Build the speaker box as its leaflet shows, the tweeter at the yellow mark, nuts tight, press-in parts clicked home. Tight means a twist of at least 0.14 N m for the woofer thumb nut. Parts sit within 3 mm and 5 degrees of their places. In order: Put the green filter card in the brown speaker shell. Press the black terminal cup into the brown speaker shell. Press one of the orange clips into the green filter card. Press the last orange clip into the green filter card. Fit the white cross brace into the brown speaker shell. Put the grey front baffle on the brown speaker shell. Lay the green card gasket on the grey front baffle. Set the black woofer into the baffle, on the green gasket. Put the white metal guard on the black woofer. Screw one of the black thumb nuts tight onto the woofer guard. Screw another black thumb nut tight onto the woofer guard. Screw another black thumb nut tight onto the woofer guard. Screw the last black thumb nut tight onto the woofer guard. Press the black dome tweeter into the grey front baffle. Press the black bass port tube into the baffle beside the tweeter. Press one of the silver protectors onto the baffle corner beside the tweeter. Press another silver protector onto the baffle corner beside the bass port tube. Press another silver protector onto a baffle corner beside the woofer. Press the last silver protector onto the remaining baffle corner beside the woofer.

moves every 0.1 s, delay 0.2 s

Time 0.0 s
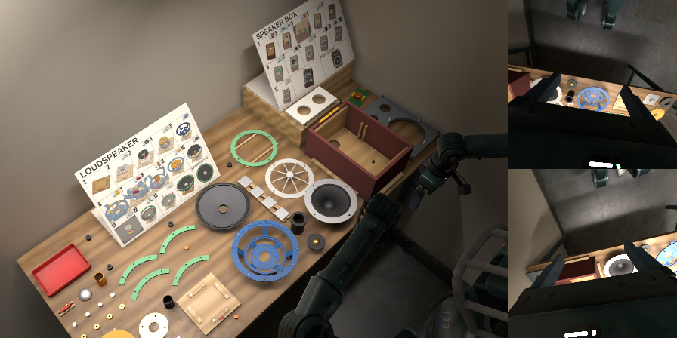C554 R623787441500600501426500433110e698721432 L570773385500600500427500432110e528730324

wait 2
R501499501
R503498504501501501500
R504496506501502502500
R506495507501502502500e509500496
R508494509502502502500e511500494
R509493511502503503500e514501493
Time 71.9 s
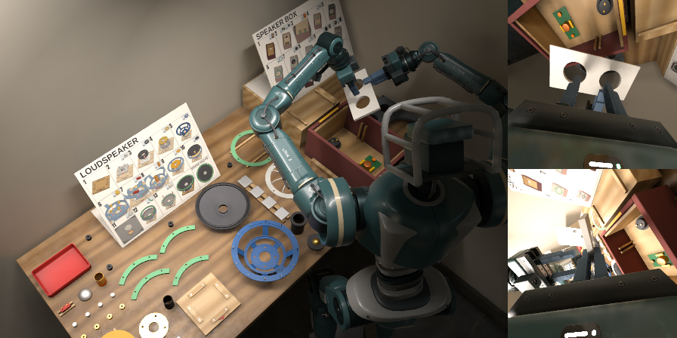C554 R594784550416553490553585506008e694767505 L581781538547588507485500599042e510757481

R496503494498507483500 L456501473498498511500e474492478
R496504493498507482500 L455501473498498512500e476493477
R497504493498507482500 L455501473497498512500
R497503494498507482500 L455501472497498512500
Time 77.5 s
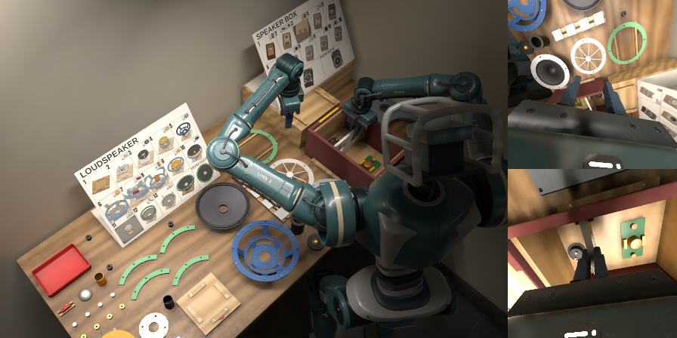C554 R591832536499600500569500427008e654750508 L526781504500600500477500597042e482751448

hold
hold
R500501500500500500516
hold
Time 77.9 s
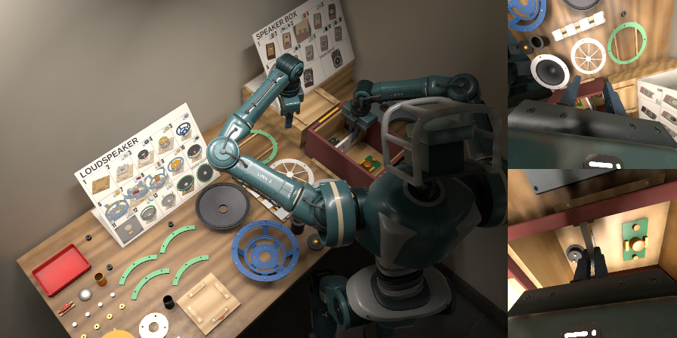C554 R591834536499600500569500427008e654751508 L526781504500600500477500597042e482751448

hold
hold
R500497500
R500485500
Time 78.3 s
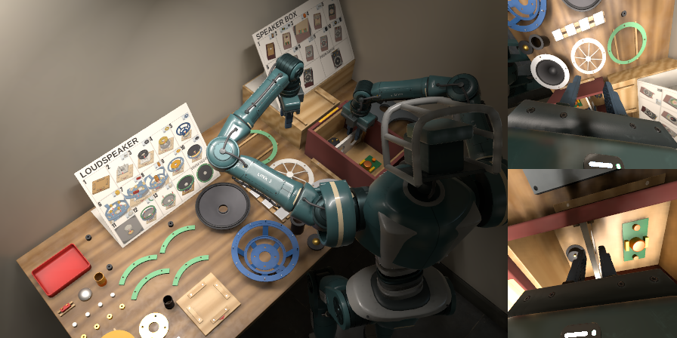C554 R591834536499600500569500427024e654751508 L526781504500600500477500597042e482751448

R501471501500500500537
R503459502500499500500
R508457506500498500500
R520471518500495500500
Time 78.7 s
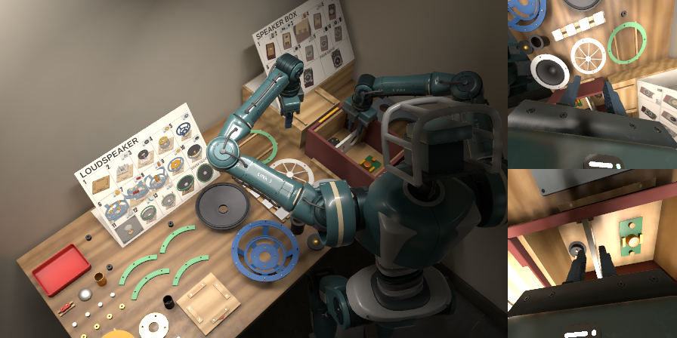C554 R591826536499600500569500428029e655748507 L526781504500600500477500597042e482751448

R534488530500492500500
R540499535500490500500
R541501536500490499500
R540501535500490499500
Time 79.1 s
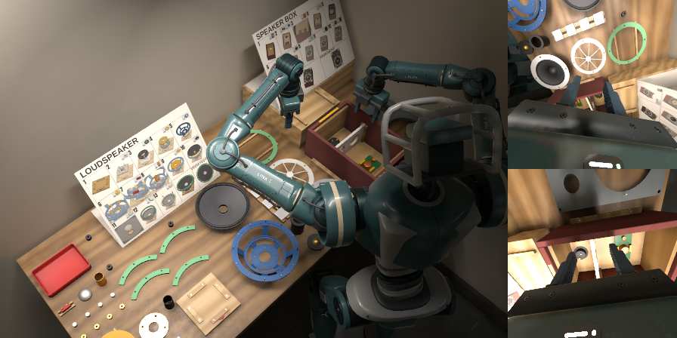C554 R601815545499600500575501434061e662744506 L526781504500600500477500597042e482751448

R540502535500491500500
R535510530500492500500
R529522524500493499500
R516537514
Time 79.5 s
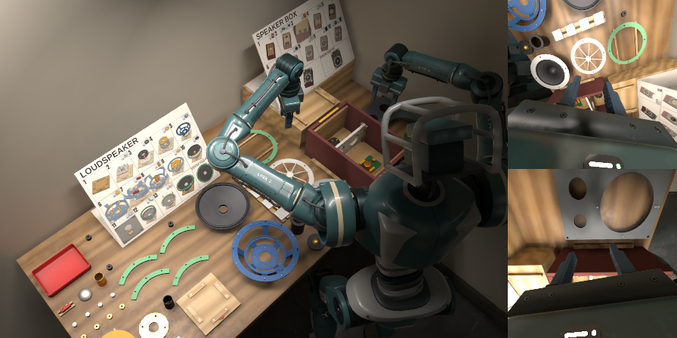C554 R618816561499600500584501445061e669749507 L526781504500600500477500597042e482751448

R505545505501499500500e498520505
R500542500e497517504
R499530499
R499516500
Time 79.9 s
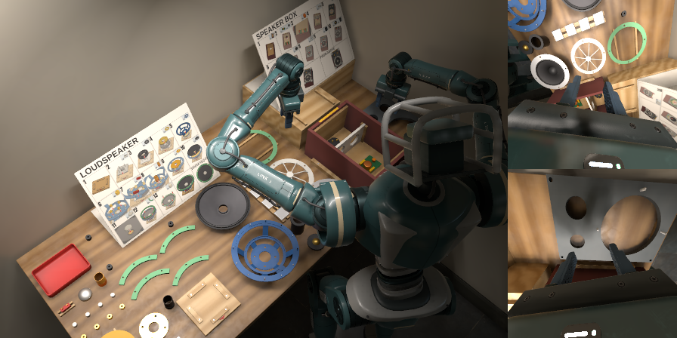C554 R625832566500600500586500450061e670758510 L526781504500600500477500597042e482751448

R499505500
hold
hold
R501509501
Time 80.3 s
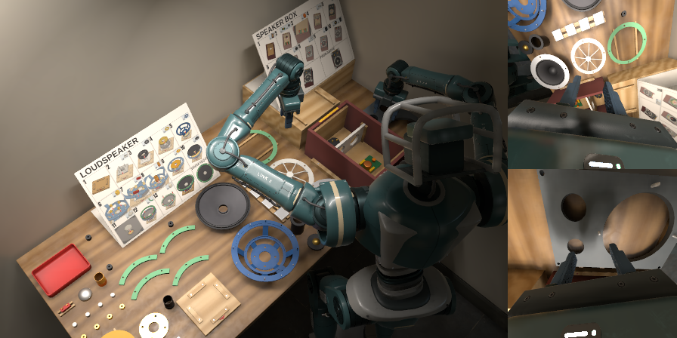C554 R624838565500600500586500450061e670761510 L526781504500600500477500597042e482751448

R502518501501501501500
R501522500
R500520500
R499518500
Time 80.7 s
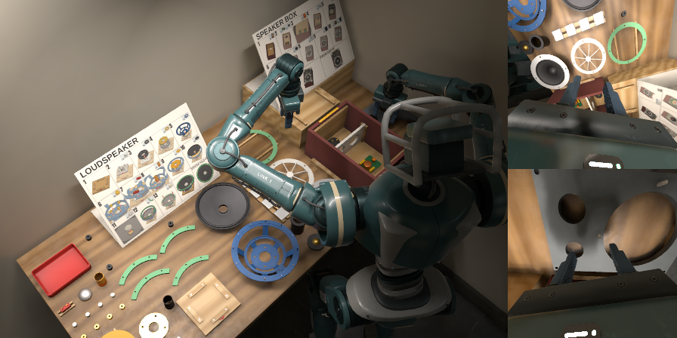C554 R625844566499600501586501449061e670765511 L526781504500600500477500597042e482751448

R500515500
R500509500
hold
hold
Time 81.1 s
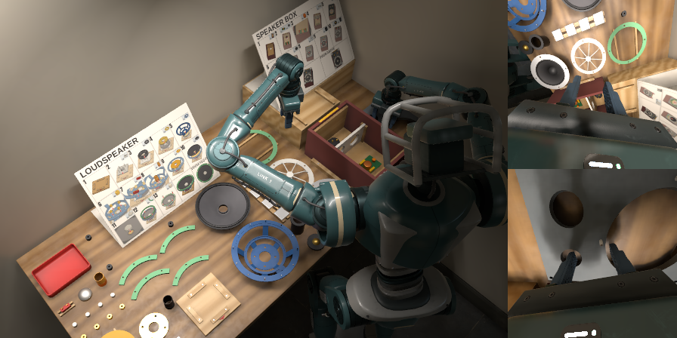C554 R625851566499600501586501449061e668769511 L526781504500600500477500597042e482751448

R500500500500500500460
R500500500500500500460
R500500500500500500460
R500500500500500500460
R500498500500500500490
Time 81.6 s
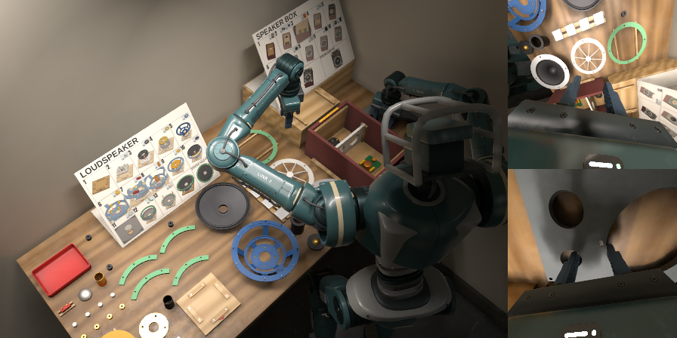C554 R625851566499600501586501449046e668769511 L526781504500600500477500597042e482751448

R500490500500500500490
R501481500500500500490
R500477500
R500479500
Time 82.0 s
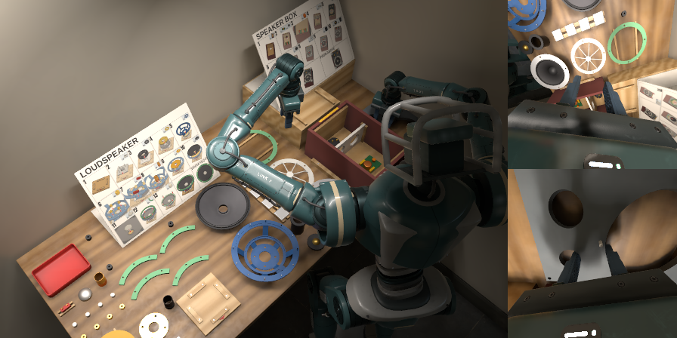C554 R625848566499600501586501449045e670766511 L526781504500600500477500597042e482751448

R500487500
R500495500
hold
hold
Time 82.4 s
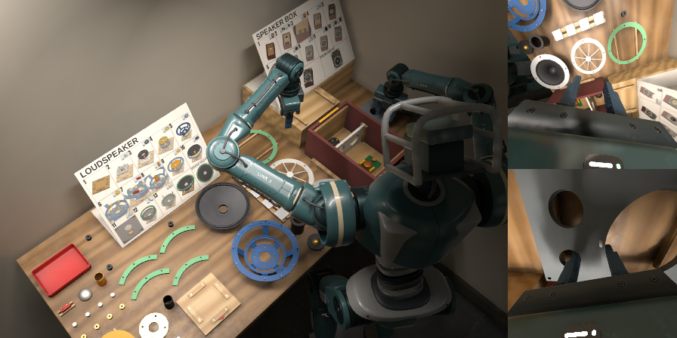C554 R625842566499600501586502449045e670763510 L526781504500600500477500597042e482751448

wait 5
R500485499
R500469498
R502456495
R504452491499498499500
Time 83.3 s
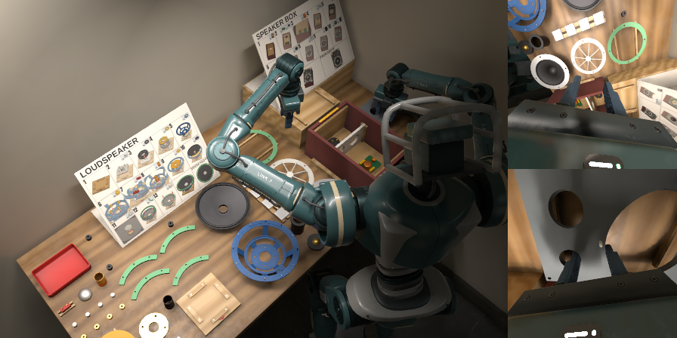C554 R625840566499600501586502449045e671762510 L526781504500600500477500597042e482751448

R507450485499497499500
R509452479500496499500e520468486
R512455473500494499500e525469483
R514458469499493499500e527473481
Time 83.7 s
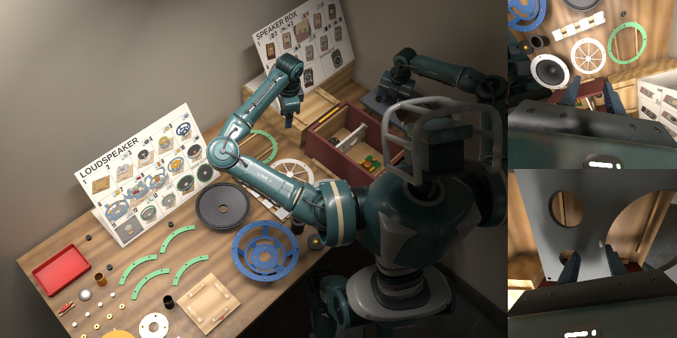C554 R627818561499600501587501452045e679748506 L526781504500600500477500597042e482751448

R516462465499493500500e529477480
R517465463499492500500e530480478
R517466461499492499500
R516466462499492499500
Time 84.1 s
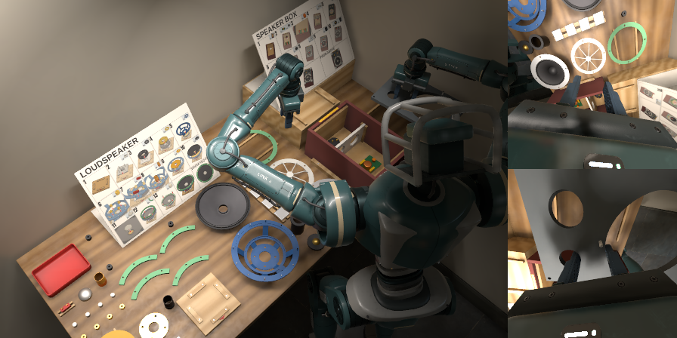C554 R633800547499600501592501461045e692737497 L526781504500600500477500597042e482751448

R516467462499492499500
R516468463499492499500
R513474470499493499500
R509481478499495499500
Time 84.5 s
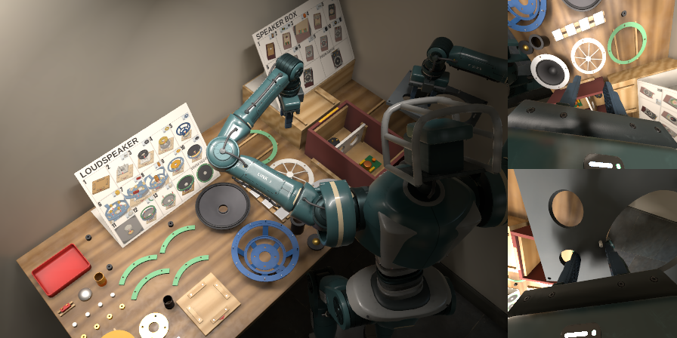C554 R640786530500600500596501472045e703732487 L526781504500600500477500597042e482751448

R505490488
R501496496
hold
hold
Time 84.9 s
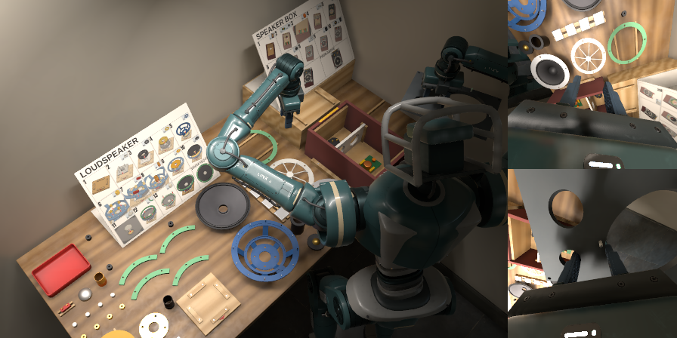C554 R643780522500600500598500478045e706731484 L526781504500600500477500597042e482751448

B499500500
B490501500
B476502499
B462503498
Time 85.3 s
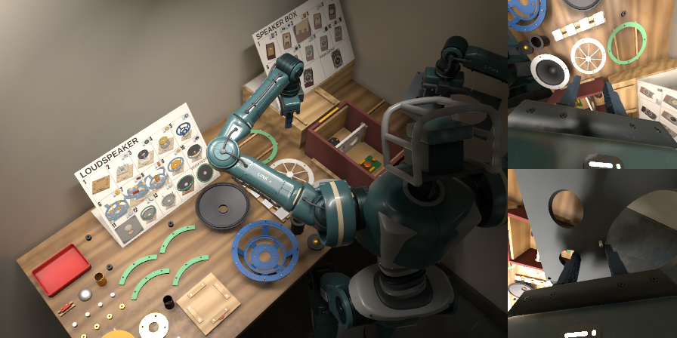C554 R643780522500600500598500478045e706731482 L526781504500600500477500597042e482751447

B456504497
B461504498
B474502499
hold
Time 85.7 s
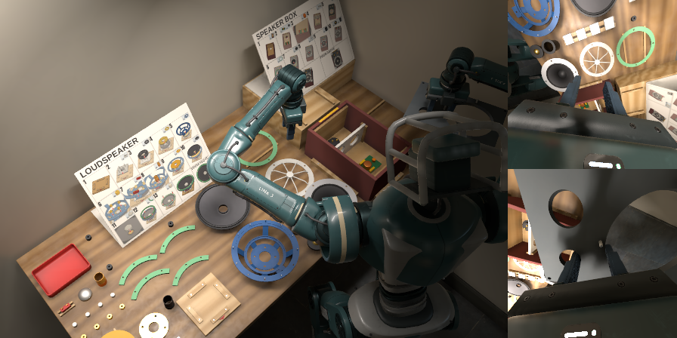C554 R645779505500600500597500477045e708731465 L528781488500600500478500597042e483751431

hold
hold
hold
hold
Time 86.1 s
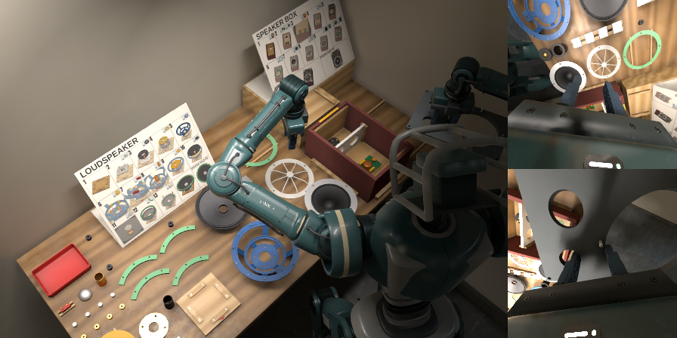C554 R645780502500600500597500477045e708731463 L528781484500600500478500597042e484751429

hold
hold
R488503506500502500500
R474508513500504500500
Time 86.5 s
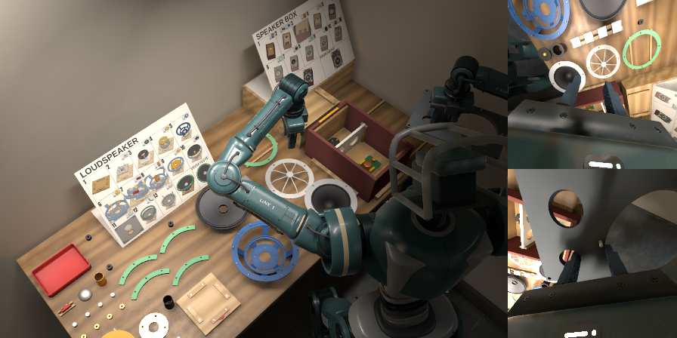C554 R645780502500600500597500477045e708731463 L528781484500600500478500597042e484751429

R463512519500505499500
R458514522500506499500
R455515524501507500500
R454515524501507500500
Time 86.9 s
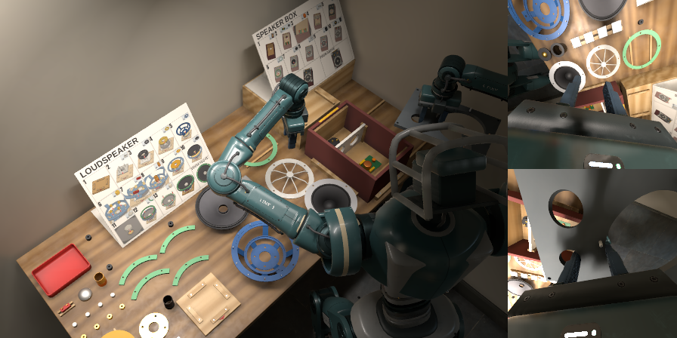C554 R633784508500600499596499471045e694730471 L528781484500600500478500597042e484751429

R453516524501507500500
R453516524501507500500
R455515523501507500500
R456517523500506500500
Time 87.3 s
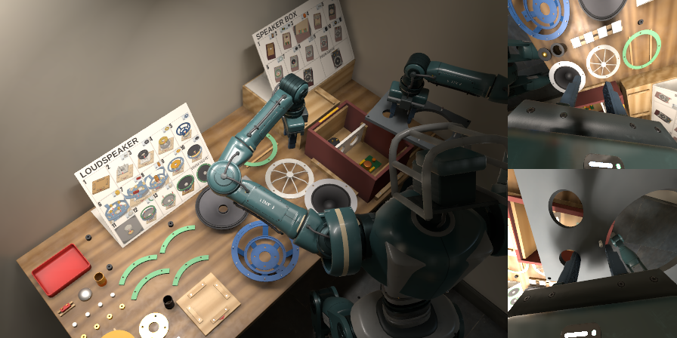C554 R613791518500600499592499461045e674734480 L528781484500600500478500597042e484751429

R461525520500505500500
R468533516501505500500
R482533510e478517504
R493527505
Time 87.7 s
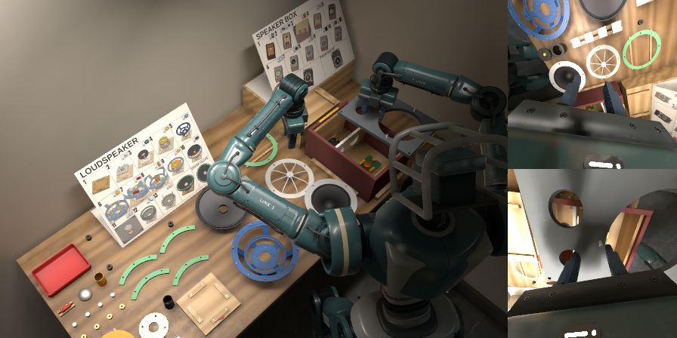C554 R597798526500600499589499454045e658740483 L528781484500600500478500597042e484751429

R499515501
hold
hold
hold
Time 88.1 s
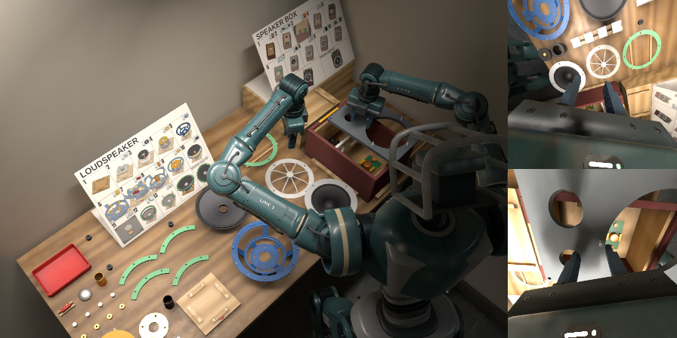C554 R592811529500600500588500452045e652746485 L528781484500600500478500597042e484751429

hold
hold
R501498501
hold
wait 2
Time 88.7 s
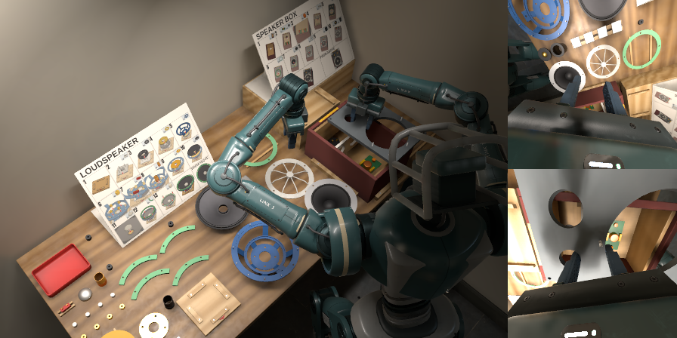C554 R592810529500600500588500452045e652746485 L528781484500600500478500597042e484751429

R493502498500501498500
R485506495501501496500
R478510493501501495500
R477511493501501495500
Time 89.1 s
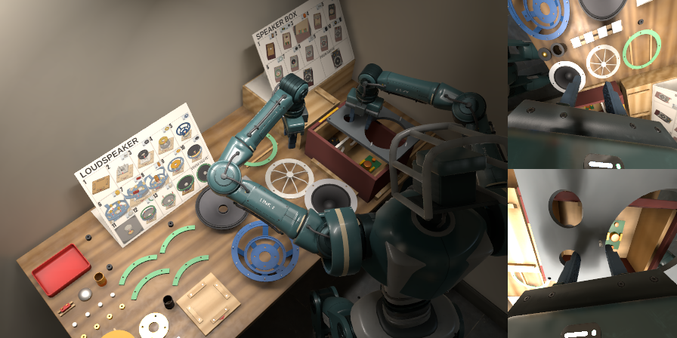C554 R589811528502600500587498451045e648747485 L528781484500600500478500597042e484751429

R483513496501501496500
R490512499
R494508500
R495503500
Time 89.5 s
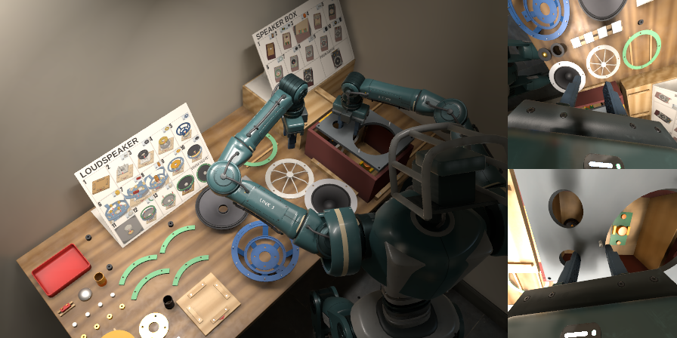C554 R582817527508600501586494450045e638752483 L528781484500600500478500597042e484751429

R496501499500500501500
R497501499
R499502500499500503500
R499503500499500504500
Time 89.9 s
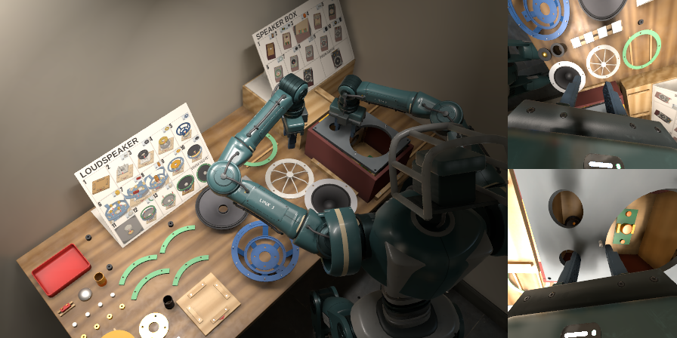C554 R580818526506600502586495450045e637753483 L528781484500600500478500597042e484751429

R499504500499500504500
R500504500499500504500
R500505500
R501505500500500500500
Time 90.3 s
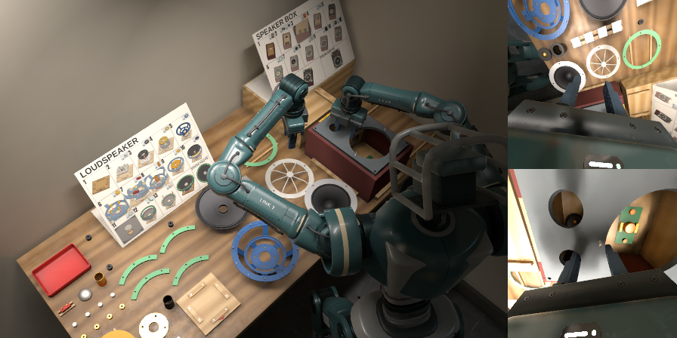C554 R580820526499600500587501450045e641754484 L528781484500600500478500597042e484751429

R501503500
hold
hold
R501500500500500500511 L497509509500496500489
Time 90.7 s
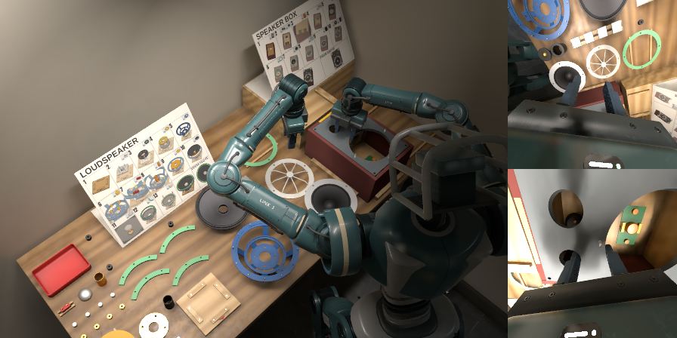C554 R580822527499600501587501450045e641754485 L528781484500600500478500597042e484751429

R501498500 L494518519500492500500
R500486500 L491527528500489500500
R500471500 L489532532500487500500
R500458500 L489534534500486500500
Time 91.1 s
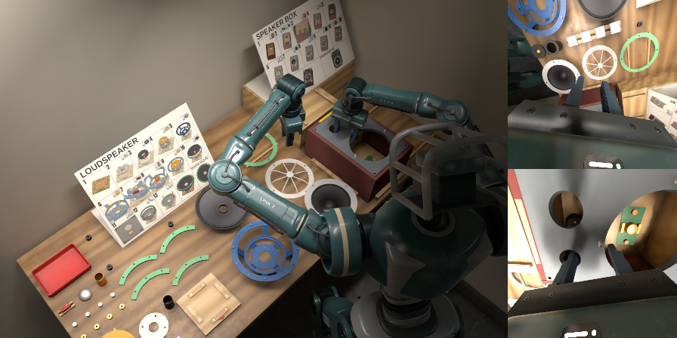C554 R580820527499600501587501450056e642753485 L525788491500600500468500595031e484754432

R501450500 L489534535500486500500
R503448500 L489534535501486500500e509508517
R507448498 L488535534501486500500e510508517
R518452496499501500500 L489537532501486500500
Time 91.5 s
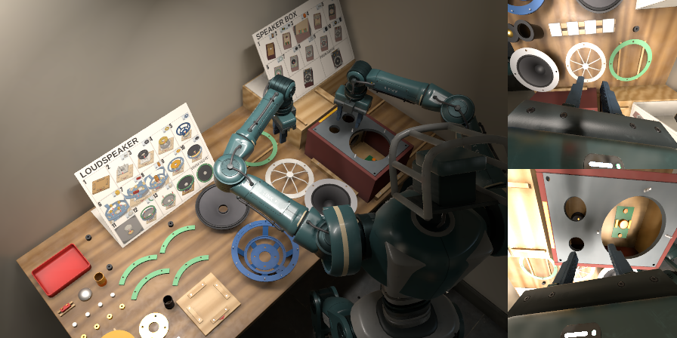C554 R581802527499600501587501450056e642747483 L521801504500600499451501587031e487757437

R529459493499502500500 L491540529501488500500
R541470490500502499500 L493544524501491500500
R547482487500502499500 L495546518501493500500
R551491485499503500500e555482492 L496547513501495500500
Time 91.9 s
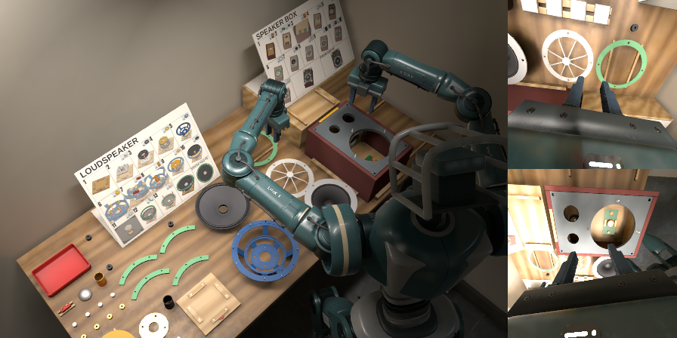C554 R590783524499600500586501449056e648736480 L516818516500600499436501577031e491763445

R552497485499503500500 L498546508501497500500
R553500485 L499539504500498500500e505513506
R552501486500502499500 L500528501
R552501485499503499500 L500513500
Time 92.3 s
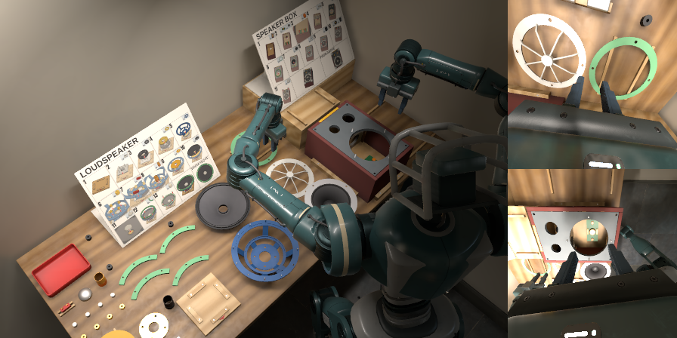C554 R612779518499600500584501446056e671728477 L515838521500600499431501572031e494771449

R553500485499503499500 L500504500
R553500486499503500500
R553500485 L501500500
R553500485500502499500e542508475
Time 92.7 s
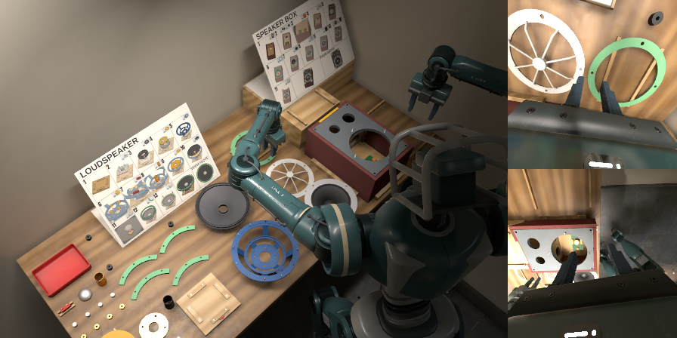C554 R637779511499600500582501442056e698729468 L515843521500600499431501572031e495774450

R550500486500503499500e537509474
R540500488
R530501492499501499500
R515500496
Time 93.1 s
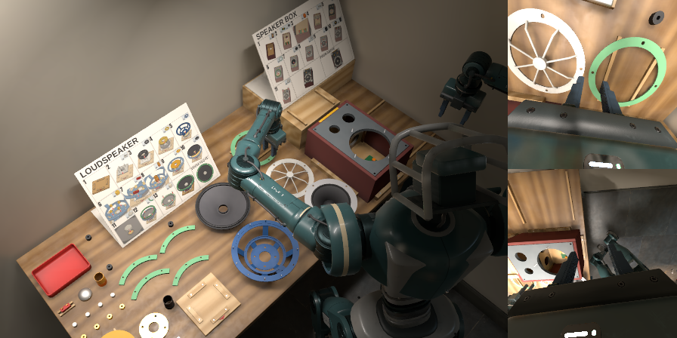C554 R658780505499600500580501440056e715734457 L515843521500600500431501572031e495774450

R505500499
hold
hold
hold
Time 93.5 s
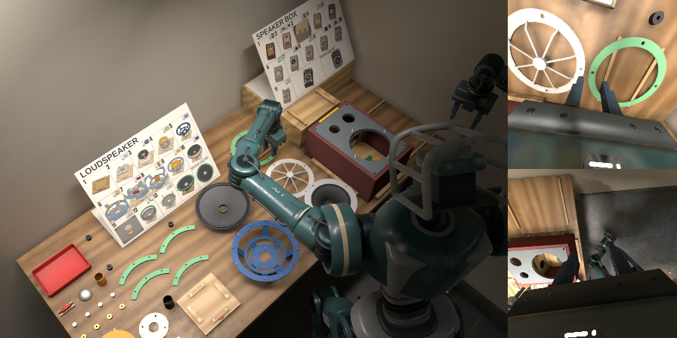C554 R662780504500600500580500439056e718735456 L515843521500600500431501572031e495774450

hold
L499513500
L499525499
L499529498500500501500
L499523500
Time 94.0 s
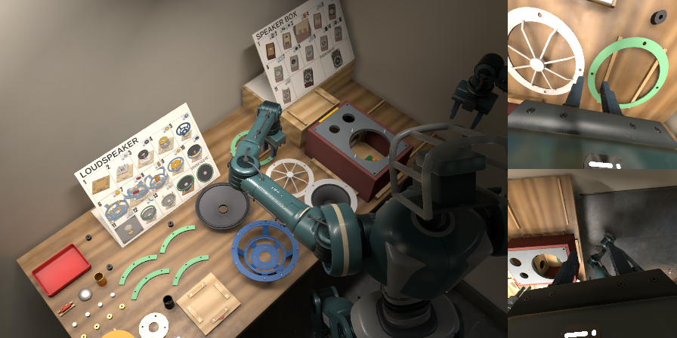C554 R662780504500600500580500439056e718735456 L515849520500600499431501572031e495776450

L499514500
hold
hold
L500500500500500500469
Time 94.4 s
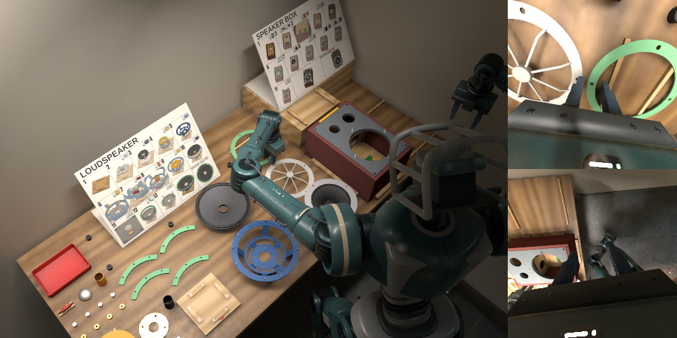C554 R662780504500600499580500439056e718735456 L514855520500600500431500572031e496779451

L500500500
hold
hold
hold
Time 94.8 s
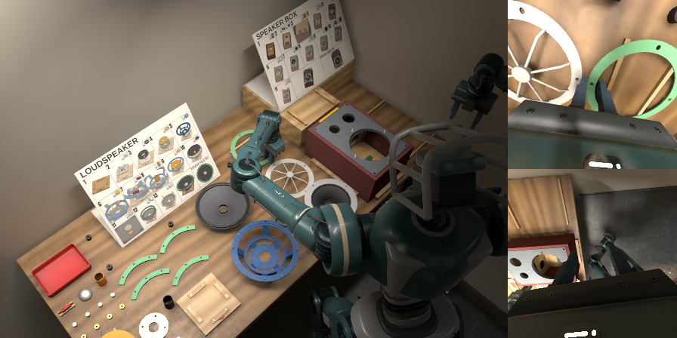C554 R662780504500600500580500439056e718735456 L514855520500600500431500572016e496779451

hold
L500498500
L500490500
L500482500
L500479500
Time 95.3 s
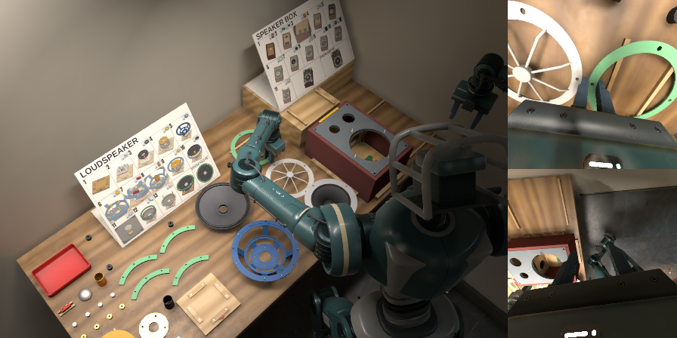C554 R662780504500600499580500439056e718735456 L514854520500600500431500572015e496779450

L500482499
L501489500
hold
L500500500
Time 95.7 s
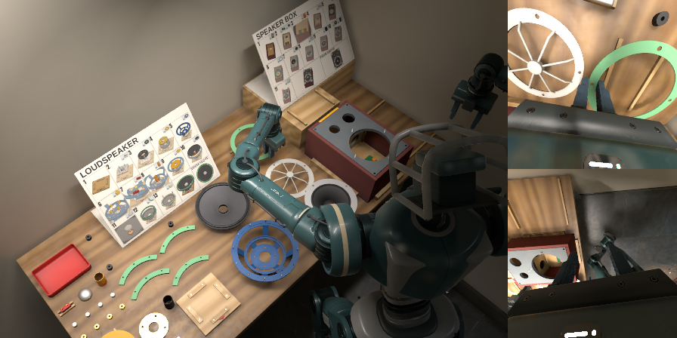C554 R662780504500600500580500439056e718735456 L514846520500600500431500572015e495776450

hold
L500498500
L500486500e499490500
L500471500
L501458499
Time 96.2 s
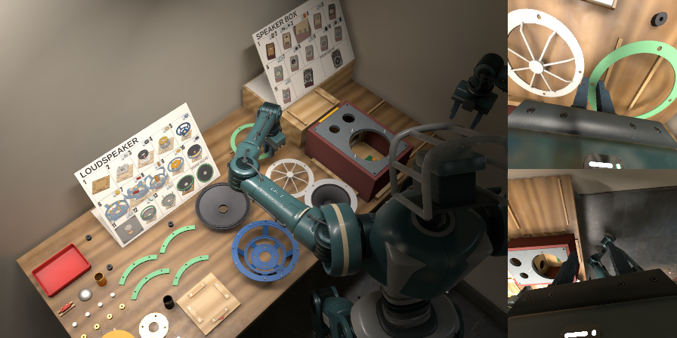C554 R662780504500600500580500439056e718735456 L514845520500600500431500572015e495774450

L503451498500502500500
L510449496500507500500
L520452494499512500500e503477500
L532462490499519500500
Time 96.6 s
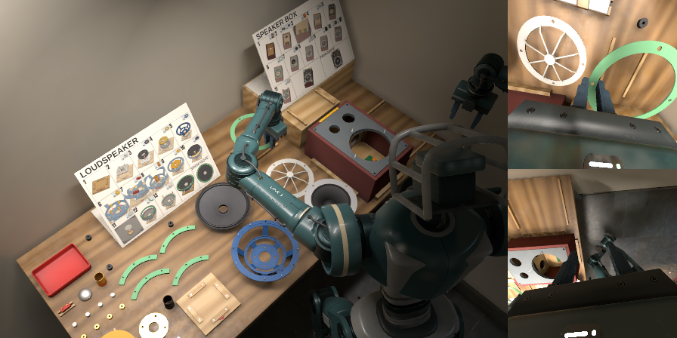C554 R662780504500600500580500439056e718735456 L515830520500600500431500573015e494768448

L541473487500526500500
L545485485500529500500
L548493485500531500500
L549499485499531500500
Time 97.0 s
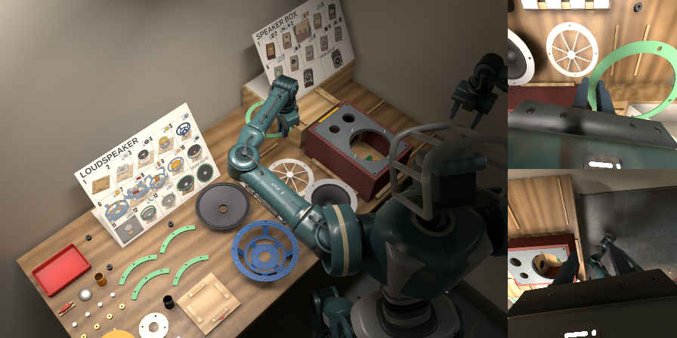C554 R662780504500600499580500439056e718735456 L527813516500600500453500589015e495761449

L549500485499531500500e515497513
L549500485500531500500e516496513
L549500485500530499500e518497514
L549500485500531499500
